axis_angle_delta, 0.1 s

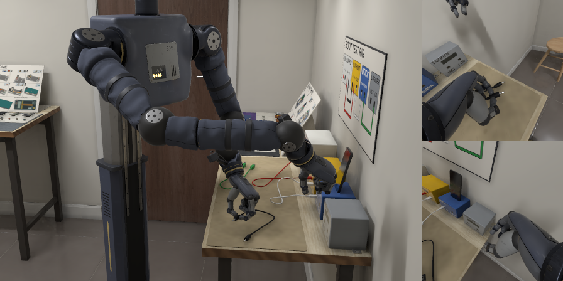R 624 65 199, -29 23 -93, 65 76 -2, 11, tips 15 29 124, 15 66 126, 6 43 74, -10 40 66, -22 39 60. L 399 38 39, 3 -36 -93, -99 -12 1, 1, tips 18 -34 106, 18 -57 108, 7 -45 63, -10 -42 56, -22 -42 51. Base. Camera 1165 -930 685, -64 70 -30, 74 67 1

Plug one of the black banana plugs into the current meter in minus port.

right position: 0.0 0.0 0.0; gripper: 1.1; thumb: 0.0 -0.1 0.0; index: 0.0 0.0 0.0; middle: 0.0 0.0 0.0; ring: 0.0 0.0 0.0; little: 0.0 0.0 0.0
left position: -0.4 2.1 3.2; rotation: -0.02 0.16 0.99 5.6; gripper: 0.0; thumb: 0.0 -0.5 -0.3; index: 0.1 0.6 -0.3; middle: 0.0 0.0 0.0; ring: 0.0 0.0 0.0; little: 0.1 0.1 0.0
base: 0.0 0.0 0.0
